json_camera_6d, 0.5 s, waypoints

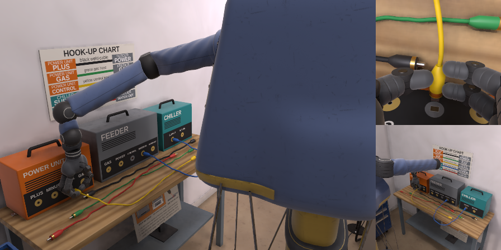R -466 285 1270, -4 91 40, -54 32 -78, 10, tips 0 -18 160, 15 14 160, -15 16 160. Base. Camera 719, -1 -95 -31
{"arm": {"position": [-0.466, 0.285, 1.270], "rotation": [0.839, 0.251, -0.482, -0.542, 0.318, -0.778], "gripper": 0.010, "thumb": [0.000, -0.018, 0.160], "index": [0.015, 0.014, 0.160], "middle": [-0.015, 0.016, 0.160]}, "base": [0.000, 0.000, 0.000]}

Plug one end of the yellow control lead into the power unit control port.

{"arm": {"position": [-0.477, 0.281, 1.275], "rotation": [0.838, 0.250, -0.485, -0.542, 0.293, -0.787], "gripper": 0.000, "thumb": [0.000, -0.008, 0.154], "index": [0.015, 0.004, 0.153], "middle": [-0.015, 0.006, 0.155]}, "base": [0.000, 0.000, 0.000]}
